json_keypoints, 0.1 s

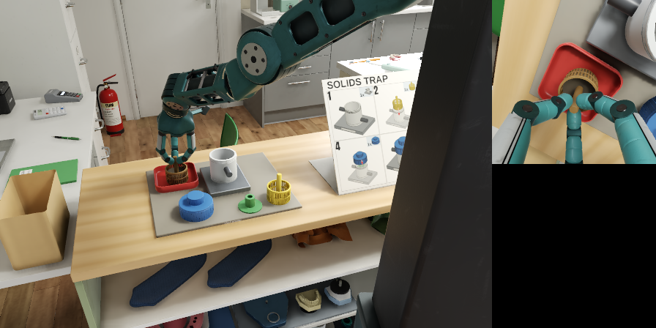R 484 464 945, 13 15 -98, -96 -25 -16, 7, tips 0 -11 153, 10 6 152, -11 6 153. Camera -411 241 1442, 86 3 -50, 3 -100 -2
{"arm": {"points": [469.2, 446.6, 1062.5, 497.5, 467.5, 947.0, 471.5, 460.8, 942.6], "thumb": [0.0, -11.0, 153.1], "index": [10.4, 6.0, 151.8], "middle": [-11.0, 6.3, 153.0]}}

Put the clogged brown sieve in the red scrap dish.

{"arm": {"points": [469.2, 446.7, 1061.3, 498.2, 467.8, 945.9, 470.7, 460.7, 941.3], "thumb": [0.0, -11.4, 152.7], "index": [11.4, 7.0, 151.8], "middle": [-12.0, 7.3, 153.0]}}
